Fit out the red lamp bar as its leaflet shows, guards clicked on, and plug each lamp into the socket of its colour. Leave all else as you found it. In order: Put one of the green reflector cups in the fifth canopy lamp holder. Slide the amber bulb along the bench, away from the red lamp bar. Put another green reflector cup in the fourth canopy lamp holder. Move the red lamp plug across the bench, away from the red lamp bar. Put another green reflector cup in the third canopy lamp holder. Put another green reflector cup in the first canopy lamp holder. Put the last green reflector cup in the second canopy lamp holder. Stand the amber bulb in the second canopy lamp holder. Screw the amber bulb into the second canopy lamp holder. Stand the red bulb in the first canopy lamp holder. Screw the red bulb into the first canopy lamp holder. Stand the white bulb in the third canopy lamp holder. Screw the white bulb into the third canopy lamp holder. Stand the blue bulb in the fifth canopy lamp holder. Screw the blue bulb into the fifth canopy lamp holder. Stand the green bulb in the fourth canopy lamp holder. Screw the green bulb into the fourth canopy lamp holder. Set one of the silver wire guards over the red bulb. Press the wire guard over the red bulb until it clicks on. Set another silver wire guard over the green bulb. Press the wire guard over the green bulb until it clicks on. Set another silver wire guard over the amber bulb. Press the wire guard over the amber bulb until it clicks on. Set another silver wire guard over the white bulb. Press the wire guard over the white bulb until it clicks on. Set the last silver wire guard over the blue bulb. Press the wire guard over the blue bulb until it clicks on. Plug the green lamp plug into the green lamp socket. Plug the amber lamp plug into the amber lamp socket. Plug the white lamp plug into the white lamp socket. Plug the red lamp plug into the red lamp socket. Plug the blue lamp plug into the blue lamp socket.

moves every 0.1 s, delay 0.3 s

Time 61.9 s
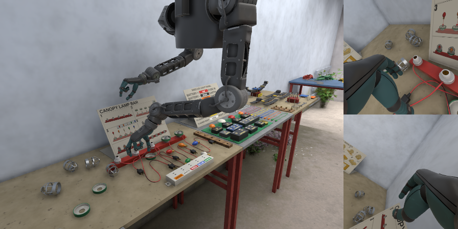C519 R433565524454581465435442451016t515525625i515569626m507544574r490540566e536510608 L457622469500600501590500545077t515499625i524407626m507408626r490460566e553546431

L503510489500490500500
L501505494499495500500
L500502499
L500500501500500500500
hold
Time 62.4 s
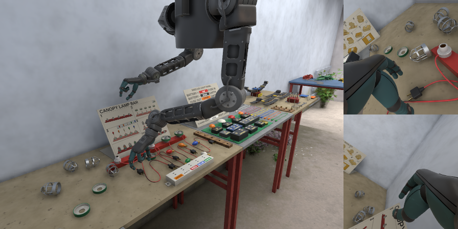C519 R433565524454581465435442451016t515525625i515569626m507544574r490540566e537510607 L459630459500600501572500570077t515499625i524407626m507408626r490460566e554547436

hold
L498504502t500489500i500510500m500512500
L497509505
L495515508t500490500i500510500m500512500e486500506
L494519508500501500500t500491500i500510500
